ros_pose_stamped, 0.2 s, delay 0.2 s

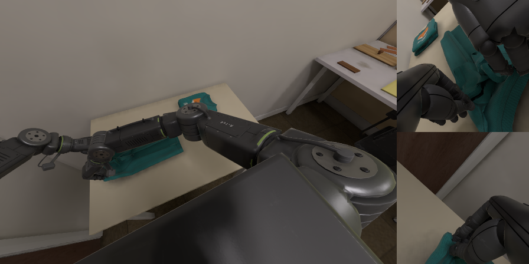R 409 250 50, 0 1 -100, 3 100 1, 0, tips 12 28 104, 18 40 105, 4 39 106, -10 38 102, -23 40 92. L 518 249 50, 0 -1 -100, -4 100 -1, 0, tips 11 -46 102, 18 -41 105, 3 -40 105, -11 -41 102, -23 -42 91. Base. Camera 117 -29 599, 48 -24 -84, -44 -90 0
right_pose: {position: {x: 0.4089, y: 0.2498, z: 0.0503}, orientation: {x: 0.017, y: 1.000, z: 0.006, w: 0.000}}
right_gripper: {position: 0.0000}
right_thumb: {thumb_x: 0.0124, thumb_y: 0.0276, thumb_z: 0.1042}
right_index: {index_x: 0.0179, index_y: 0.0395, index_z: 0.1046}
right_middle: {middle_x: 0.0038, middle_y: 0.0394, middle_z: 0.1058}
right_ring: {ring_x: -0.0104, ring_y: 0.0379, ring_z: 0.1017}
right_little: {little_x: -0.0235, little_y: 0.0402, little_z: 0.0918}
left_pose: {position: {x: 0.5181, y: 0.2492, z: 0.0503}, orientation: {x: -0.020, y: 1.000, z: -0.003, w: 0.001}}
left_gripper: {position: 0.0000}
left_thumb: {thumb_x: 0.0115, thumb_y: -0.0461, thumb_z: 0.1017}
left_index: {index_x: 0.0180, index_y: -0.0408, index_z: 0.1051}
left_middle: {middle_x: 0.0032, middle_y: -0.0402, middle_z: 0.1049}
left_ring: {ring_x: -0.0107, ring_y: -0.0410, ring_z: 0.1024}
left_little: {little_x: -0.0235, little_y: -0.0419, little_z: 0.0914}
base: {forward: 0.0000, left: 0.0000, turn_left: 0.000}

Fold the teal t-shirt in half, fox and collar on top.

right_pose: {position: {x: 0.4089, y: 0.2474, z: 0.0545}, orientation: {x: 0.017, y: 1.000, z: 0.006, w: -0.001}}
right_thumb: {thumb_x: 0.0173, thumb_y: 0.0625, thumb_z: 0.0862}
right_index: {index_x: 0.0147, index_y: 0.0203, index_z: 0.0942}
right_middle: {middle_x: 0.0051, middle_y: 0.0284, middle_z: 0.0999}
right_ring: {ring_x: -0.0104, ring_y: 0.0378, ring_z: 0.1016}
right_little: {little_x: -0.0234, little_y: 0.0404, little_z: 0.0918}
left_pose: {position: {x: 0.5181, y: 0.2468, z: 0.0551}, orientation: {x: -0.019, y: 1.000, z: -0.002, w: 0.000}}
left_thumb: {thumb_x: 0.0116, thumb_y: -0.0388, thumb_z: 0.1028}
left_index: {index_x: 0.0190, index_y: -0.0410, index_z: 0.1051}
left_middle: {middle_x: 0.0032, middle_y: -0.0412, middle_z: 0.1049}
left_ring: {ring_x: -0.0108, ring_y: -0.0423, ring_z: 0.1025}
left_little: {little_x: -0.0236, little_y: -0.0442, little_z: 0.0915}
base: {forward: -0.0002, left: 0.0002, turn_left: 0.000}
